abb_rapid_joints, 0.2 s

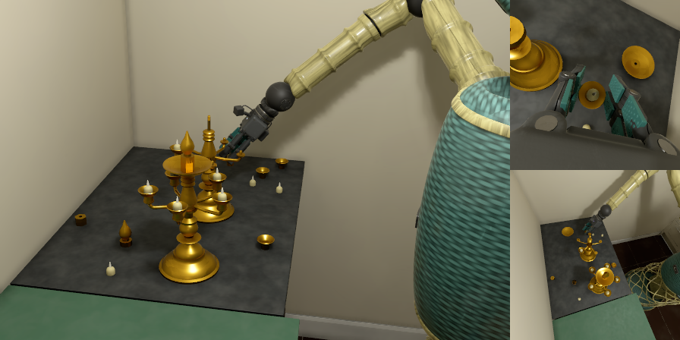R joints 136 47 17 109 92 12 27, 814 -347 118, 57 28 -77, 44 -90 -1, 42. Torso joints 583. Camera 98 1031 772, 38 -83 -42, -90 -43 3
MoveAbsJ [136.3,46.9,17.3,108.6,91.8,12.0,27.5], vmax, fine, tool0;
g_MoveTo 42.4;
Set_torso [583.3];

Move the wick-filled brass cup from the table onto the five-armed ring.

MoveAbsJ [137.5,49.6,21.7,108.0,100.6,17.7,17.0], vmax, fine, tool0;
g_MoveTo 32.7;
